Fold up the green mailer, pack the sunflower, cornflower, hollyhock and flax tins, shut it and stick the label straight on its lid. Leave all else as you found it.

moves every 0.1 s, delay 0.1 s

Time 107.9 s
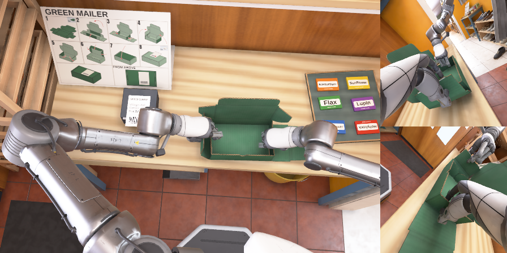C571 R567809336501598519400499509000t519544621i521557624m507549567r487542579e660740276 L513788336532595502405532496022t515477622i517425623m507453581r489457571e408697309

L529500499t501494500
L516503499t501493500m500501499
Lt502490500
hold
Lt501494499
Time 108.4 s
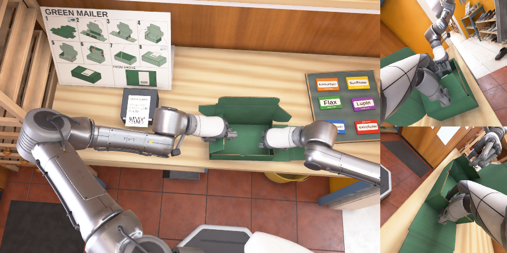C571 R567809336501598519400499508000t519544621i521557624m507549567r487542579e660740276 L523788335532595502405532496019t516474622i517425623m507453580r489457571e413703312

hold
hold
L483489500t500499500i500498500
L464479501t499505500i499494500
R502508498 L453480501500500498500t498508501
L451488501500500496500t499508500
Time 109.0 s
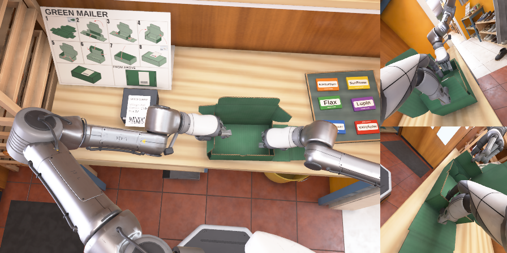C571 R567809336500598519400499508000t519544621i521557624m507549567r487542579e660740276 L516783336532595502405532496018t516472622i517423624m507453580r489457571e408695309

L449495501500500493500t499505500e486472484
Rr502498502 L448502501499500492500e488484485
Rr502497501 L451511502500500490500t500501500e489500487
Rr502497501 L457521501500501490500e494515493
R502507498r502498502 L472530500500501490500
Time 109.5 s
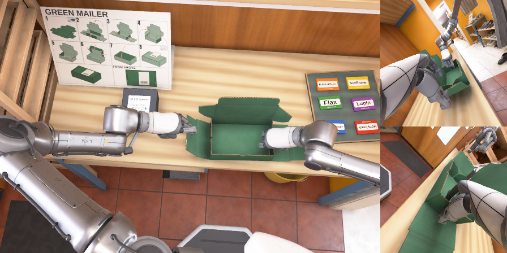C571 R567809336501598519400499508000t519544621i521557624m507549567r488540578e659739276 L490781337545589503411545496028t515480622i516419624m507453580r489457571e399685300

R502507498i500492497r501500505 L489535499500500491500
Rr500502508 L507530499500500492500
L519522498501500493500
Rr498502507 L525511498501499491500
Rr498503508 L527503498501499489500
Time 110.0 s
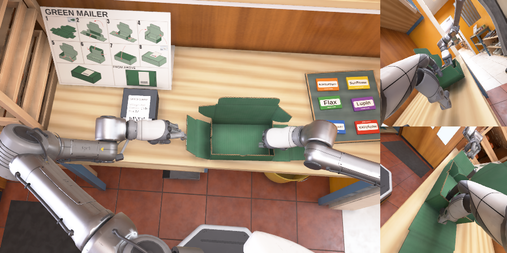C571 R567809336501598518400499508000t519544621i521558624m507549567r489538579e660739276 L488796337561579502421561497028t515480622i516418623m507453580r489457571e402704302

L529497498501500488500e511521507
Rr499503508 L530494499501500489500
L531493499501500493500
L531496498
L531499498500500501500
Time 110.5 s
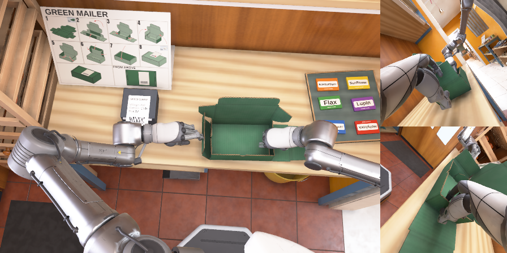C571 R567808336501598519400499509000t519544621i521558624m507549567r487538580e660739275 L503794336574568503432574497028t515480622i516419623m507453580r489457571e407711304

L530502499500500503500
L524504500500499508500e509500509
L518505499499499512500
L513504499499500515500
Rr502501506 L510503500499500516500i499497501
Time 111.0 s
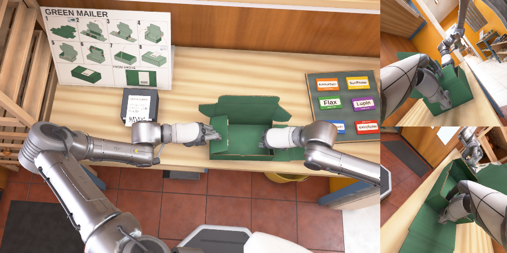C571 R567808336501598519400499508000t519544621i521558624m507549568r487538580e660740276 L516796336567575503426567497027t515480622i517421622m507453580r489457571e411713308

Rr502502507 L505502500500500511500
Rr502504508 L502501500500500505500i499497502
Rr501504508
hold
Rr498504508 Li500499501
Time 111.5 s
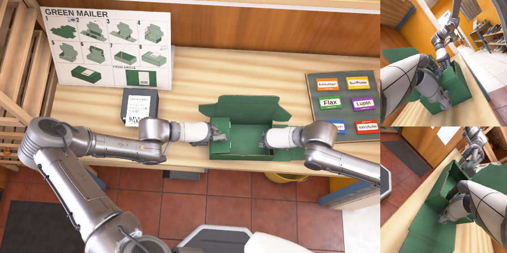C571 R567808336501598519400499508000t519544621i521558625m507549568r490539581e660740276 L518797335554584502416554496028t515480622i516418624m507453580r489457571e411709309

L501501500
L501501500500500501500t500499500i500501500
L500502500500500505500t501496500i501504500
L500503500500500509500
Rr501499503 L499503500499500511500t501496500
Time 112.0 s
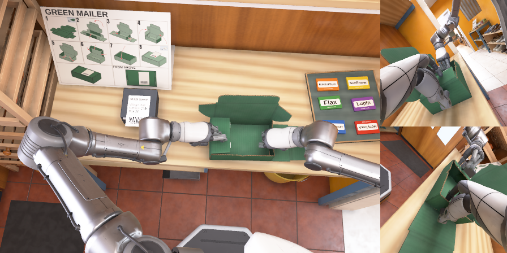C571 R567808336500598519400499508000t519545621i521558625m507549568r488540582e660740275 L518797335552585502415552496027t515479622i516418624m507453580r489457571e411709310

L499503500499500512500t500496500
Rr501498503 L500504501499500513500i500504499
Rr501500505 L501504500499500514500t500499500i500501500
Ri500492497r500502507 L502504500499500516500t500498499i500504499m500500498r500500499
Rr499503508 L503504500499500517500t500495499i500506498m500500497r500500498
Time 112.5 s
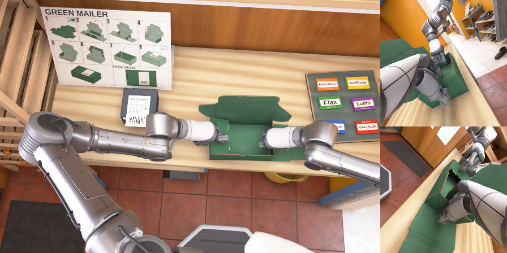C571 R567808336501598519400499508000t519545621i521558625m507549567r489537580e660739276 L517800336529596501404529496021t516474622i517419624m507453580r489457571e414706312

L504504500499500517500t500495499r500500497
L504505500499500516500t500496500i501504499m500500498r500499498
L503508499500500513500t500497500i500504500r500499498
L501509500500500509500t500497500m500500498
L500507500m500500497r500500497
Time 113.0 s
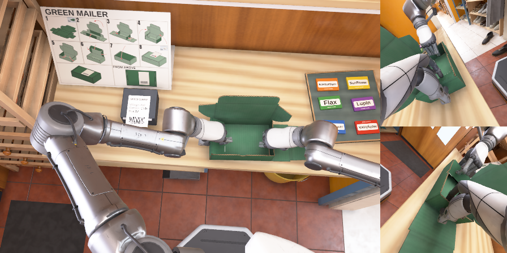C571 R567808336501598519400499508000t519545621i520558625m507549567r488537581e660739276 L517802336504600500400504496014t516469621i517424622m507453577r489456568e420705317

L500504500t500496499i500503500m500500497r500500497
Lt500497500i500501501m500500497
Lt500498500i500500501m500500498r500499498
Lt500499500i500498501m500501500r500499500
Lt500496500i500501500m500501502r500500502
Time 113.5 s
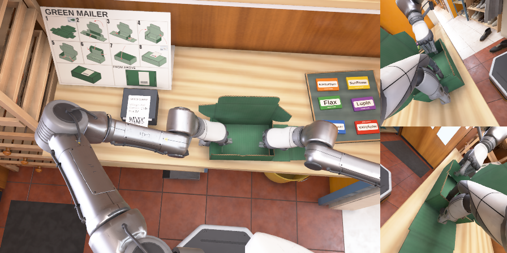C571 R567808336501598519400499508000t519545621i520558625m507549567r488538581e660739276 L517804336500600500400500496014t516470622i518426623m507452573r489455565e421705318

L499501499500501499500t501491498i501507498r500501502
L498500499500503498500t501490498i501508498m500501501
L497500499500504497500t501489497i502510497r500500499
L497500499500503497500t501488497i501509498
L497500499t501486496i501508497m500501499
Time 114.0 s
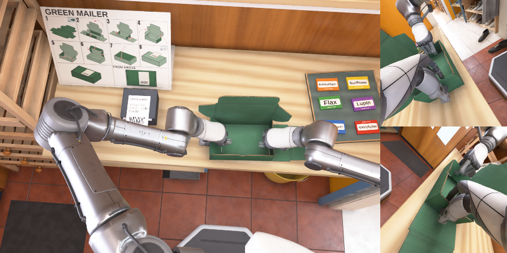C571 R567808336501598519400499508000t519545621i520558625m507549567r488538581e660739276 L517803336501600501400501500011t517467622i518429622m507452574r489456566e422703319

L497500499t501485496i501508498
L496500499t501484495i501509497r500500499
L495500500t502484495i502510497
Lt502483494i502511496m500501499
Lt502482493i502513495r500499499
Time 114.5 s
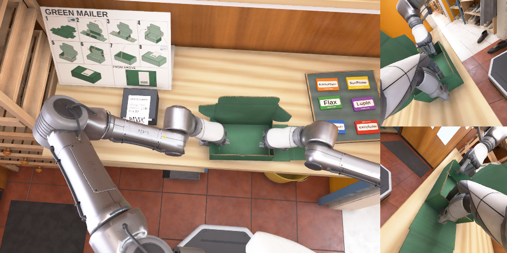C571 R567808336500598519400499508000t519545621i520558625m507549567r488538581e660739276 L516803336502600501400502501006t517464622i518432622m507451573r489455564e422701319

L496501499t502482492i502514494m500501499
Lt502481492i502515493
L497501499499500499500t502481492i503517493m500502499r500500499
L497501500t502481492i503518492m500502499
Lt502481491i504519491r500500499
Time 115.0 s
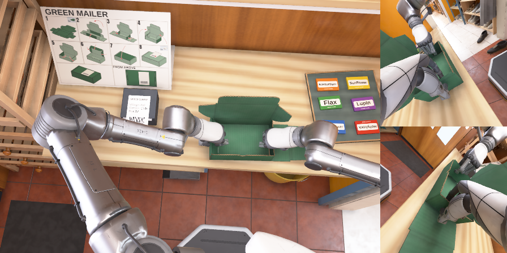C571 R567808336501598519400499508000t519545621i520558625m507549567r488538581e660739276 L515803336502600500400502501003t518461622i518432623m507451571r489455563e422700319

Lt502480491i504520490m500501499
Lt502480490i504521489r500499499
Lt502480490i503522488m500500499
Lt502479490
L499502499t502478489i503523487m500500499r500500499
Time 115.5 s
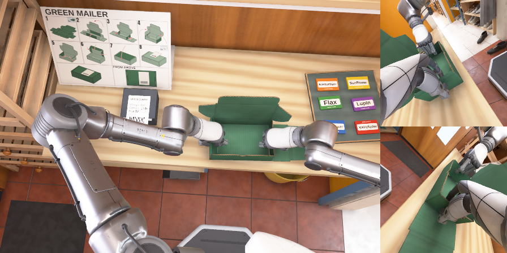C571 R567808336501598519400499508000t519545621i520558625m507549567r488538581e660739276 L515803336503600500400503501002t518460622i519432624m507452570r489454562e422700319

R501506499 L499504499t502478489i504524487
R501504499 L499508499t502477489m500500499
Rr500501506 L500511499t502477489r500500499
Rr500502507 L499513499500500500500t502477489
Rr501504508 L499513499t503476490
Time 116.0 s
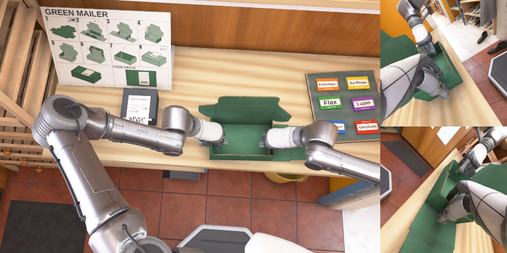C571 R567808336501598519400499508000t519545621i520559625m507548568r488538582e660739276 L515803336503600500400503501002t518461621i519434623m507451567r489454561e422701319

Rr501504508 Lt503476490
Lt503476491
Rr499504508 Lt503476490i504521489
Lt503476490
L498511499499499496500t503476490
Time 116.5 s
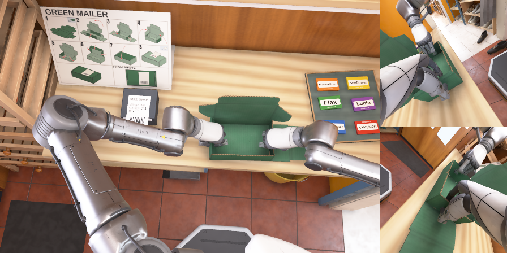C571 R567808336501598519400499508000t519545621i520559626m507548568r489539584e660739276 L515804336503600500400503502002t518461621i519435622m507451567r489454560e422701320

L498510499499499492500t503476490
L497510499500500490500t503475490
L497509499500500490500t503475490i504520488
L498509499499500490500t503475490
L498508500499499490500t502475490
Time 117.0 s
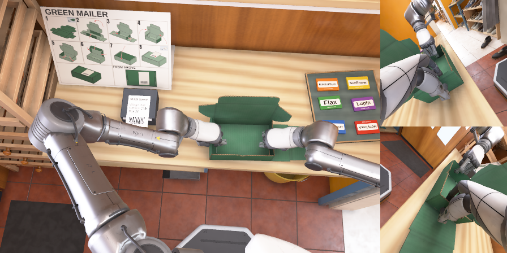C571 R567808336500598519400499508000t519546621i520559626m507548568r488539584e660739276 L515803336516599501401516502003t518462621i519435623m507449567r489454560e420701318

L498508500499499493500t503475490
Lt503475490
Lt503475490
Lt503475490
L499509500t503477491i504519489
L500511500t502479492i503516491
L500513500499500499500t502481493i503515492
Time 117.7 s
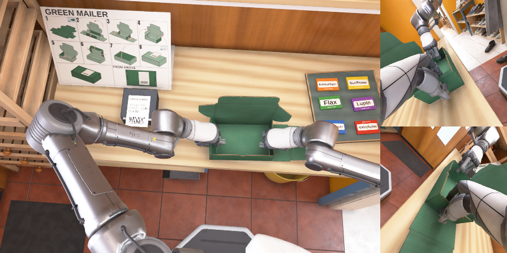C571 R567808336500598519400499508000t519546621i520559626m507548568r488539584e660739276 L515803336522598500402522501003t518462621i519435623m507449568r489454560e419702317

Lt502482494i503513493
Lt501483495
Lt501484495i502512494
Lt501484495i501511494
L499514500499500499500t501485495
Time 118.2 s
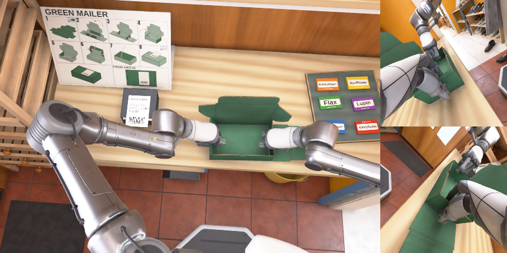C571 R567808336500598519400499508000t519546621i520559626m507548568r488539585e660739276 L516803336521598501402521501004t518463621i519436623m507449567r489454560e419702317

L499515500t501485496i502510495
L499517500499499500500t501485496
Lt502484496
L499517499498500499500t502484496
Lt502484496
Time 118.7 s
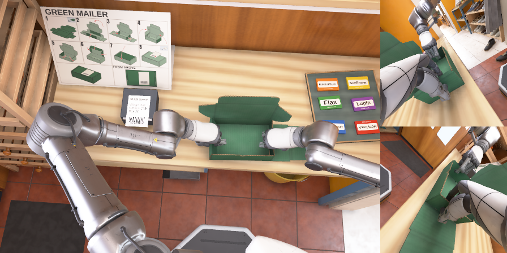C571 R567808336500598519400499508000t519546621i520559626m507548568r488540585e660739276 L516804336520598502402520501004t517463622i519436622m507450566r489454560e418703316

Lt502484496
Lt502484495
L499518499498499500500t502484495
L499520499t502484495
L499520499498500500500t502484495m500501502
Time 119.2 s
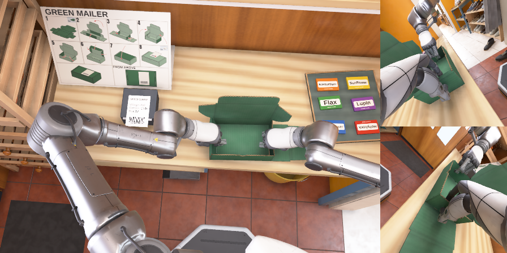C571 R567808336500598519400499508000t519546621i520559626m507548568r488540585e660739276 L516804336518598502402518501004t517464622i519437622m507450566r489454560e419703317

Lt502484495
Lt501484495i501508496
Lt501483496
Rr500498501 L498519499t502483496
L498516499498499500500t502483496
R500505500r500497500 L498513499498499503500t502483495
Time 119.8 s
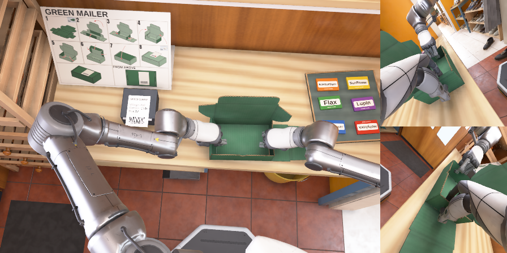C571 R567808336500598519400499508000t519546621i520559626m507548568r488539584e660739276 L516804336517598502402517502004t517464622i519437621m507450565r489454560e419703317

R500503499i501494498r501499502 L498510499498500504500t502484495
R500502499r501501505 L499506499498500504500t502484495
R500500498r501502506 L499503499498499504500t502485495e504500503
R500499498 L499500499499500503500t501485495
R499498498r499502506 L499500499499500502500t501486494
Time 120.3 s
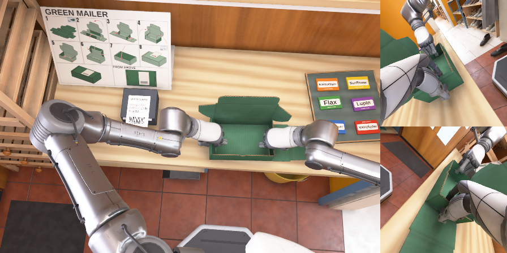C571 R567808336501598518400499508000t519547621i520561626m507548567r489536584e660739276 L516804336508600501400508501002t518462623i519436621m507450565r489454560e419703317

R499497498r499503506 Lt501487494i502510496
Ri501491496r499503506 Lt501487494
Rt503512493r499503506 Lt501487495
Ri501490495 Lt501487494
Lt501487494
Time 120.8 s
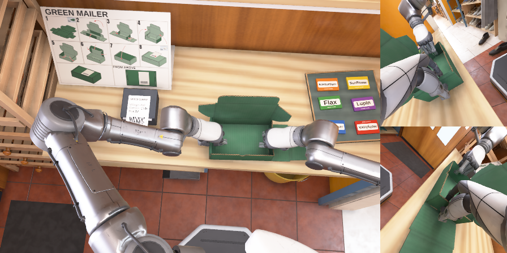C571 R567807335501598518400499508000t519548620i520563628m507548567r488538589e660739276 L515804336506600500400506501002t518461623i519436622m507451566r489454560e420702318

Lt502485494i502512495
Lt502485494
Lt502485494
Lt502485494
Lt502485494
Lt502486494
Lt502486494
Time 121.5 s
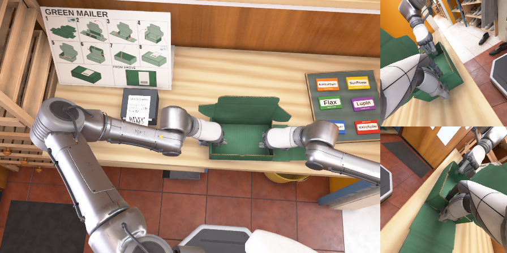C571 R567807335501598518400499508000t520549620i520563628m507548567r487539590e660739276 L515804336506600500400506501001t518461623i519436622m507451567r489454560e420702318

Lt502486494
R500500498r502498502 L501501498t501493497i501506497m500500501
Rr502497501 L502500498500499501500t500499500i500501500m500500501
R501500499r502496500 L504500498500498502500t500501500i500499500m500500501
Rr502498502 L504500499500498502500m500500501
R502500499r500501505 L504499499500498502500t500500499i500498500m500500499
Rr499504508 L504499499500498502500m500500499
